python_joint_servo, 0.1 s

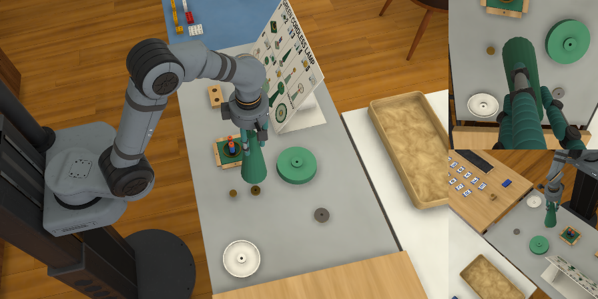R joints 20 -39 23 110 -15 55 -136, 528 52 262, 0 0 -100, 63 77 0, 44. Torso joints 863. Camera 420 -563 1244, 2 53 -85, 98 -19 -10
arm.servo_j([0.357, -0.685, 0.399, 1.925, -0.258, 0.953, -2.378])
arm.gripper.move(0.044)
torso.move(0.863)

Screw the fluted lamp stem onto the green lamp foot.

arm.servo_j([0.283, -0.730, 0.359, 1.908, -0.270, 1.025, -2.399])
arm.gripper.move(0.035)
